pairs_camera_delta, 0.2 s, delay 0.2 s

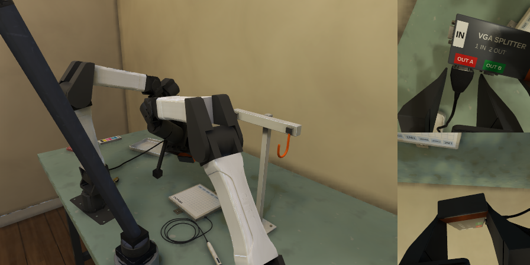R -34 78 887, 52 32 80, -84 -2 55, 62. L -33 14 971, 49 77 42, -44 63 -65, 52. Camera 506, 0 -94 -33

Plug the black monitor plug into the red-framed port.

R: position x=-1 y=+0 z=+0 rotation rx=-0.4 ry=-0.4 rz=+0.0 grip=-10 | L: position x=-11 y=-48 z=-3 rotation rx=-2.3 ry=+2.8 rz=-6.8
